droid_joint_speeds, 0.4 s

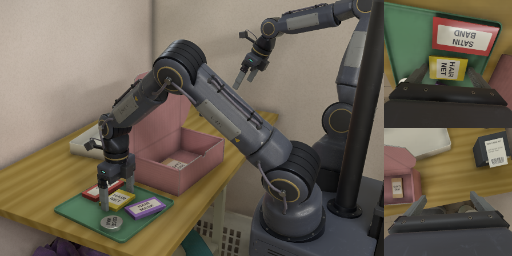R joints -11 0 -18 106 -19 48 -4, 450 -321 1081, 41 1 -91, 4 -100 0, 110. L joints 7 44 0 87 -27 50 15, 527 265 856, 0 0 -100, 7 -100 0, 101. Torso joints 511. Base. Camera -207 1039 1504, 50 -78 -38, -83 -55 4

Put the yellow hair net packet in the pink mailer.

[0.00, 0.00, 0.00, 0.00, 0.00, 0.00, 0.00, 0.00, 0.00, -0.01, -0.01, 0.02, -0.01, -0.03, 0.01, 0.13, 0.000, 0.000, 0.000, 0.000]
